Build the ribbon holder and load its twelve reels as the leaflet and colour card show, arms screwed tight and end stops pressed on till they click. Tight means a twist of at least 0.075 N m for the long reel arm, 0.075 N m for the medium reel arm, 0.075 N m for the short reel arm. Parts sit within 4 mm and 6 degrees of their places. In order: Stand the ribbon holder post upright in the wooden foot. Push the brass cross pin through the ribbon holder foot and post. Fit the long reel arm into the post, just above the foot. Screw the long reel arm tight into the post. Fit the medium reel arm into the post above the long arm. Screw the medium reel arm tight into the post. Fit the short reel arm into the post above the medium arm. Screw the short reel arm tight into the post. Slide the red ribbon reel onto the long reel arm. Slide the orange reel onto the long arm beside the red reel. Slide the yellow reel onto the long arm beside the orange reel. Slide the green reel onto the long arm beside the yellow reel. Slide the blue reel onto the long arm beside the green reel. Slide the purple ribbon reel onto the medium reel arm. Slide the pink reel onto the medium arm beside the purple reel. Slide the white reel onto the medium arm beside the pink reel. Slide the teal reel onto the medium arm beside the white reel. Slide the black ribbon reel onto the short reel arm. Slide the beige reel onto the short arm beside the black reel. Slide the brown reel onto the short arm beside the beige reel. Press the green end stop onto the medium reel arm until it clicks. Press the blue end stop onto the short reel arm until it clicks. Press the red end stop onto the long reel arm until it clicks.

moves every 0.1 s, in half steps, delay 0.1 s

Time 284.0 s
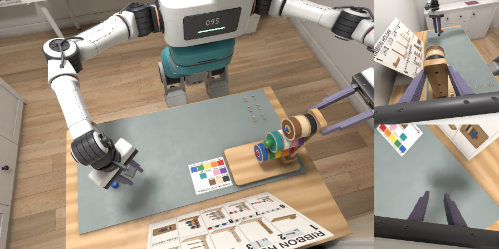C561 R452681298507600506438510422040e418611362 L591635325421557479474500597060e636620410

R422516490507514532500
R452510494505508522500
R480504498
R495500498
hold
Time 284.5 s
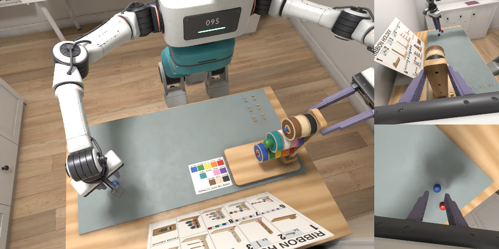C561 R437684296488599512429500429043e422611359 L591635325421557479474500597060e636620410

hold
hold
hold
R500516500
R500532500
R500544500
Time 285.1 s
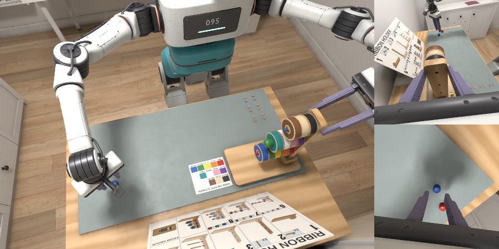C561 R437687296488599512429500429043e422613359 L591635325421557479474500597060e636620410

R502548499
R502540499
R502524499500502500500
R500512500
R500506500500500500460
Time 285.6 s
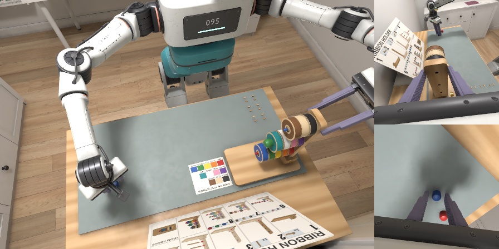C561 R437696296488598513429500430043e423616358 L591635325421557479474500597060e636620410

R500504500500500500460
R500502500500500500460
hold
R500500500500500500471
hold
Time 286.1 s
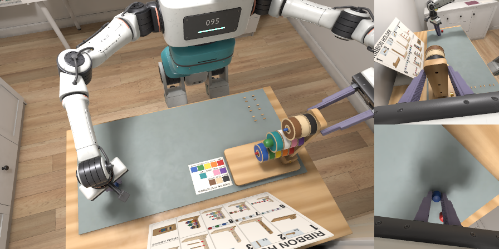C561 R437697296488598513429500430025e423617358 L591635325421557479474500597060e636620410

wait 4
R503480501
R510456502498498496500
R539438505496492486500
R571434509493486475500
R599442512491482465500e475478522
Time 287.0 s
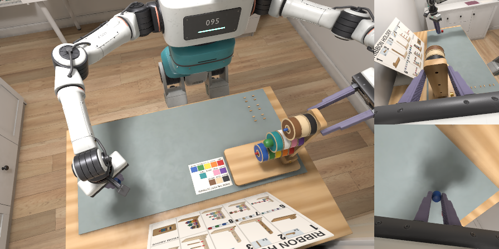C561 R446685297497600509433505426025e420612361 L591635325421557479474500597060e636620410

R615450514490478456500
R622454515488476453500
R623454517488478453500
R623454519490478452500
R623452519490476452500
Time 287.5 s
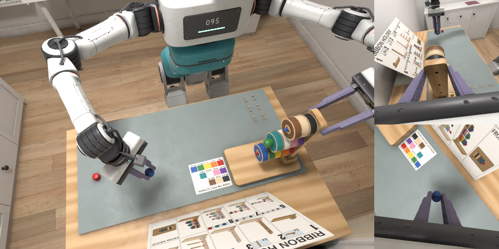C561 R478672302537593502456519412025e414612364 L591635325421557479474500597060e636620410

R623450517488476453500e499512498
R621450518488478453500e501512497
R622450520488478453500
R620450521488478453500
R620448521488478453500
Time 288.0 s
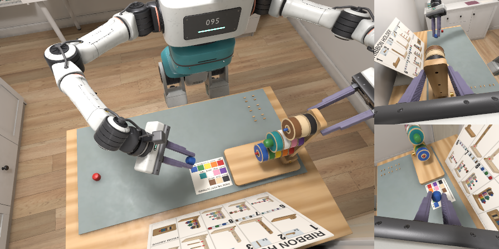C561 R511658307571570505485522404025e416617362 L591635325421557479474500597060e636620410

R620446521488476451500
R618446521488476451500
R614446523488478453500e547540473
R612446524489478455500e557540476
R610448523489480455500e569546473
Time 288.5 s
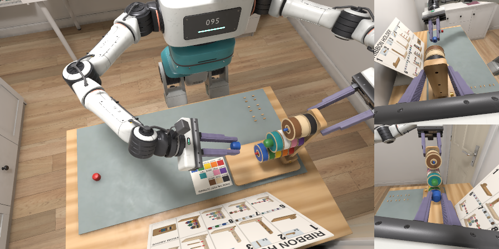C561 R546641313593531519517509402025e429627355 L591635325421557479474500597060e636620410

R593458519491484463500
R574468516493488473500
R556480513496494485500
R540494511
R519498505499500498500
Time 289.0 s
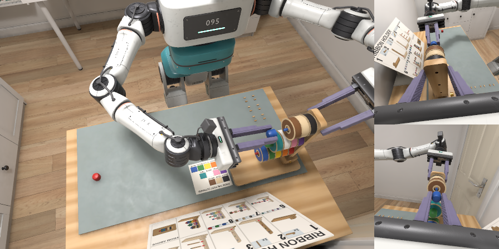C561 R562635317596515525526500403025e443634350 L591635325421557479474500597060e636620410

hold
hold
hold
R501500502
R505500502
R508498503
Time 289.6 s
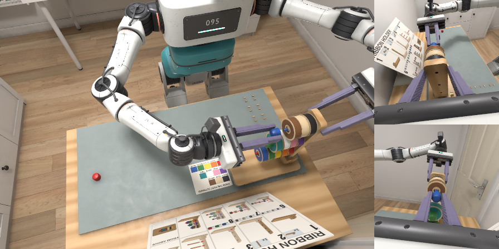C561 R563635317596515526526500403025e443634350 L591635325421557479474500597060e636620410

R511498504
R511498504
R510500502
R510500502
R510500502
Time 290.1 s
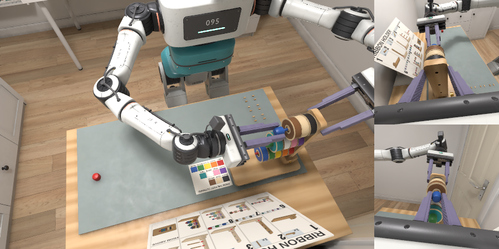C561 R566635318595515526526500403025e445634350 L591635325421557479474500597060e636620410

R510500502
R508498503
R510498502
R512500503
R511500504 L497500499
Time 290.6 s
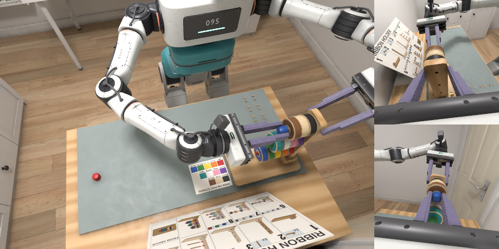C561 R569635319595515526526500403025e447634350 L591635325421557479474500597060e636620410

R510500502 L495500498
R510500502 L492500497
R513500505 L488500497
R513500505
hold
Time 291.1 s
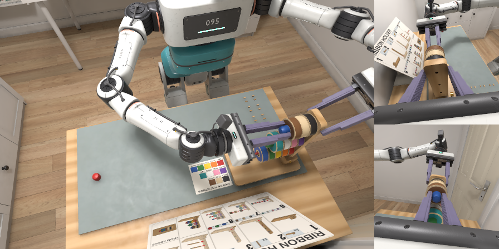C561 R569635319595515525526500403025e448634350 L591635325421558479474500596060e636620410

R508500503 L488500498
R505500502 L493500499
R501500502 L497500499
R498500501 L501500502
R496500500 L503500503
R493500499 L505500502
L507500501
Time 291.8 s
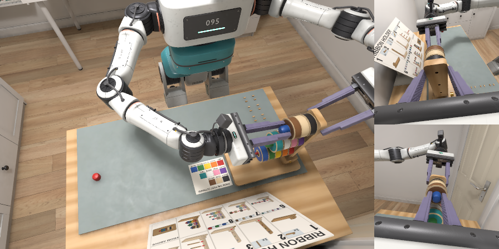C561 R569635319596515525526500403025e447634350 L591635325421557479474500597060e636621410

R492502497
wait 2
R495502498 L504500500
R497502497501500502515 L502500499
hold
R499500498
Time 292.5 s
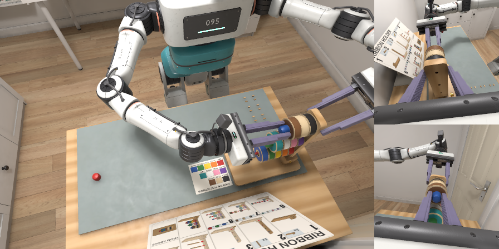C561 R569635319595515525526500403025e447634350 L591635325421557479474500597060e636621410

hold
hold
hold
hold
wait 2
R476502495 L500500500500500500514
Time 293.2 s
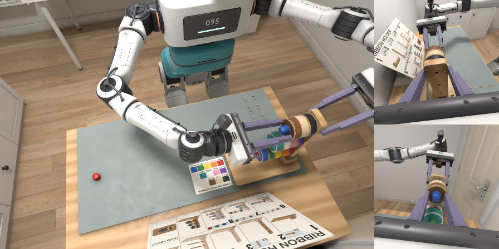C561 R569635319595516525526501403040e447634350 L591635325421557479474500597060e636621410

R450506489502502504500
R419518483504506515500
R396532481507512527500e417464520
R383540480509516537500e413450526 Le501498502
R377548483511516545500e426446530 L500502500
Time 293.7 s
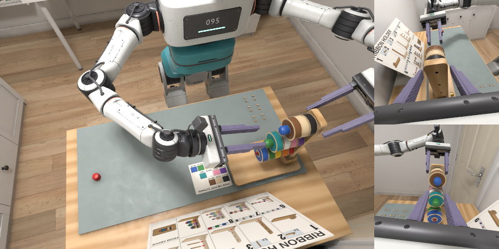C561 R546641315593532518516509402040e429627354 L591635325421557479474500597074e636620410

R376550484512518549500 L500522500
R376548484513518546500 L500542500
R374550484513518546500 L501564502
R374550484512518549500 L500578500
R372548485512520549500e476464521 L500586500
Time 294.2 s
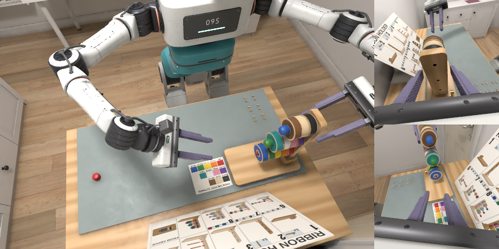C561 R512655311573567509491523403040e415617362 L591648325421557479474500597074e638627412

R372548485512520549500e482470519 L502584499
R370546486512518549500e490476513 L500584500
R370546486512518549500e497480508 L500580500
R367544485512518549500e501480506 L500566500
R368542487512518549500 L502544499499500498460
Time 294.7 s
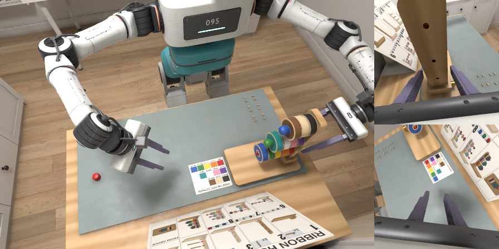C561 R476667307539592508463524410040e412611366 L591669325421557479474500597074e639636414

R369540489512520549500 L500522500499500498460
R369542489512520549500 L500508500500500500460
R367540489512518549500
R369538489513518546503
R373536489513518545500 L500498500500500500490
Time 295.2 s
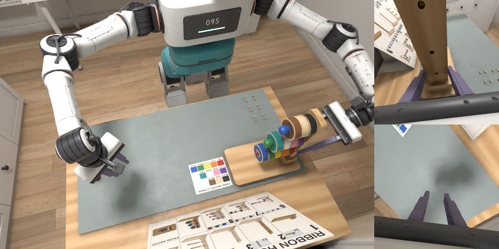C561 R436679304496598518436511424040e415611364 L591672325421557479474500597060e639638414

R385534490510516544500 L500498500500500500490
R413524494509512535500e531504480 L500498500500500500490
R444514496506506524500
R474506496
R492504497500500504500
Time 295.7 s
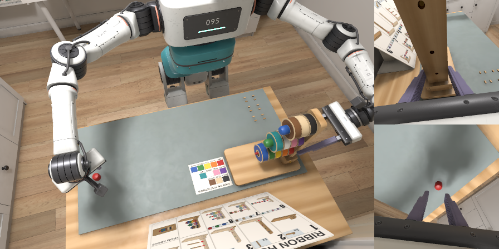C561 R419683303476594525429501430043e420612360 L591672325421557479474500597060e639637414

hold
R502500499
hold
hold
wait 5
R500514500
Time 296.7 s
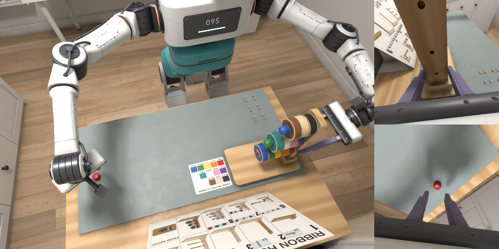C561 R419684303476594524429500430043e421612360 L591672325421557479474500597060e639637414

R500532500
R500544500
R502548499
R502538499
R500524500
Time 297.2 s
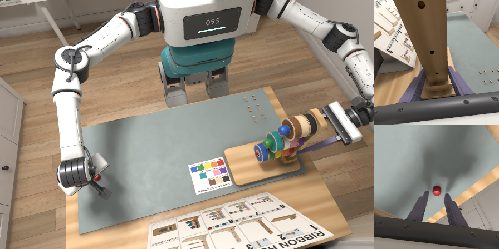C561 R419693303475594525429500430043e421617359 L591672325421557479474500597060e639637414

R500512500499500498500
R500508500499500498460
R500504500500500500460
R500502500500500500460
hold
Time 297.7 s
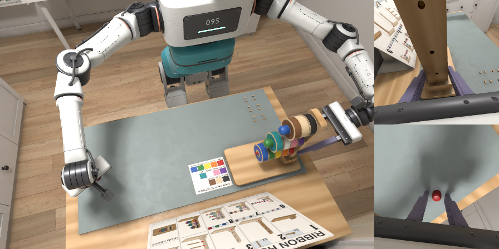C561 R419696303476594524429500430043e421618359 L591672325421557479474500597060e639637414

R500500500500500500464
hold
hold
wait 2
R503478501
R513454501498498494500
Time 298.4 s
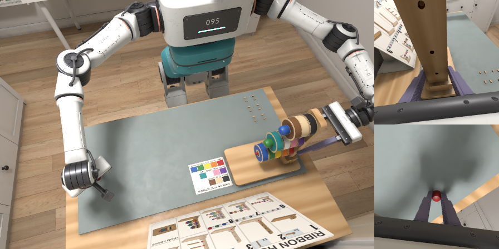C561 R420696303476594525429500430025e421617359 L591672325421557479474500597060e639637414

R552448504496490480500
R594458506492482466500
R622474506490478456500
R636486507488476451500e475498517
R641492509489476448500e478504516
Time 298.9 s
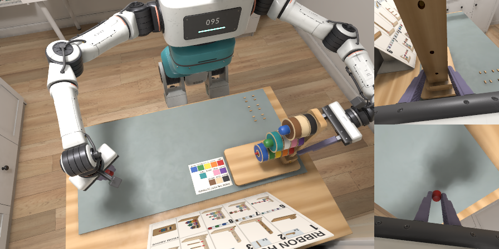C561 R445685304503599514444513418025e415613364 L591672325421557479474500597060e639637414

R642490511489476448500
R642490511486476447500
R641490509486476447500
R642486511488474446500
R640486512489474448500e511526489
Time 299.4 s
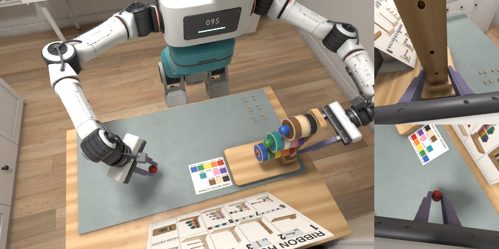C561 R483682307545589509474522406025e412619364 L591672325421557479474500597060e639637414

R640484512487476449500
R640484512486476447500
R639484515486476447500
R636482514486476447500
R634482514487476449500
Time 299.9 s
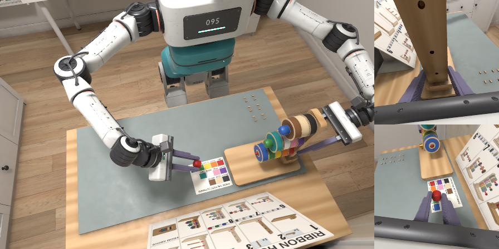C561 R517677310576564513504516401025e420630359 L591672325421557479474500597060e639637414

R630482514488476451500
R615484514490480456500e571556478
R592488513492486466500
R566494511494494481500
R545498509497498493500
